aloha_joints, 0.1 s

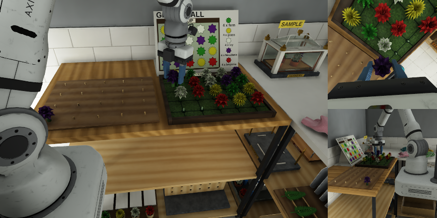R joints 43 27 109 1 44 0, 430 -337 140, 1 0 -100, -68 -74 -1, 51. Torso joints 512. Base. Camera -199 -246 499, 78 -7 -62, -8 -100 2
[0.743, 0.470, 1.901, 0.012, 0.765, -0.008, 0.47, 0.512, 0.000, 0.000, 0.000]

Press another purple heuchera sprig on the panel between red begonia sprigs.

[0.835, 0.511, 1.832, 0.001, 0.790, -0.091, 0.37, 0.512, 0.000, 0.000, 0.000]
